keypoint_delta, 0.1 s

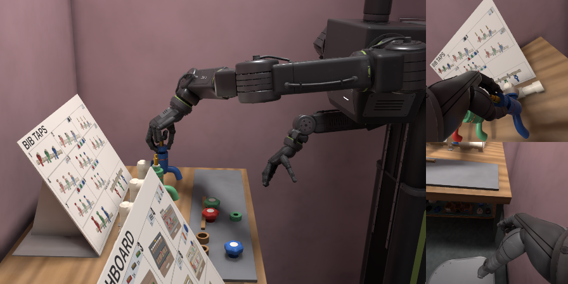R 231 595 1329, 8 84 -53, -88 31 36, 81, tips 13 -10 103, 18 89 104, 3 90 105, -11 90 102, -24 88 86. L -134 430 1182, 0 100 0, 94 0 33, 24, tips 12 -19 105, 20 -56 106, 5 -56 105, -8 -33 53, -17 -33 48. Camera 570, 1 33 94, 100 -3 0

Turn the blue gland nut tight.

R500500500500500500500500500 L499500500489499479514499519t502487497i499508498m500506497r500500498l500500498
